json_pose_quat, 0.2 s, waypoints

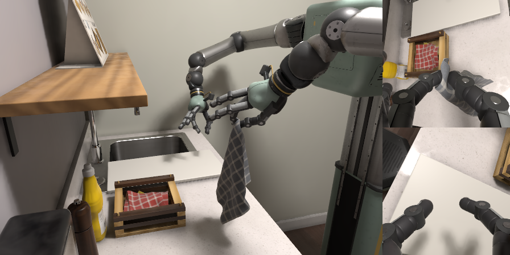R 464 -278 1073, 2 60 -80, 86 40 32, 32, tips 0 -26 145, 23 102 129, 0 24 146, -23 100 132. L 486 125 1239, 33 -62 -71, -88 7 -46, 0, tips 0 10 146, 23 -77 146, 0 -7 149, -23 -77 145. Base. Camera 774 753 1465, -23 -91 -33, -97 25 -1
{"right": {"position": [0.464, -0.278, 1.073], "rotation": [0.147, -0.473, -0.823, -0.278], "gripper": 0.032, "thumb": [0.000, -0.026, 0.145], "index": [0.023, 0.102, 0.129], "middle": [0.000, 0.024, 0.146], "ring": [-0.023, 0.100, 0.132]}, "left": {"position": [0.486, 0.125, 1.239], "rotation": [0.068, 0.573, -0.727, 0.373], "gripper": 0.000, "thumb": [0.000, 0.010, 0.146], "index": [0.023, -0.077, 0.146], "middle": [0.000, -0.007, 0.149], "ring": [-0.023, -0.077, 0.145]}, "base": [0.000, 0.000, 0.000]}

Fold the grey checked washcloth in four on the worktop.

{"right": {"position": [0.465, -0.278, 1.073], "ring": [-0.023, 0.104, 0.128]}, "left": {"position": [0.481, 0.113, 1.244], "rotation": [0.070, 0.568, -0.728, 0.378], "thumb": [0.000, -0.007, 0.138], "middle": [0.000, 0.019, 0.135], "ring": [-0.023, -0.077, 0.146]}}
